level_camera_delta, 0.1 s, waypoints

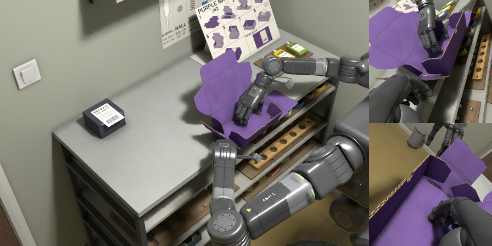R 225 1261 1363, -3 100 2, -71 -1 -70, 73, tips 14 1 124, 21 90 125, 4 89 125, -13 90 122, -27 91 109. L 112 1241 1121, 1 98 20, -5 20 -98, 73, tips 15 -3 125, 21 -90 126, 4 -90 125, -13 -91 121, -27 -89 109. Base. Camera 2177, -2 68 73, 100 3 0

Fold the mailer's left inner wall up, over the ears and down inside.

R503516500499500500485t501504501i500497500m500500500r500501500l500502499 L497481511497526500501t500499500i500501500m500500501r500501500l499497498 B500500500
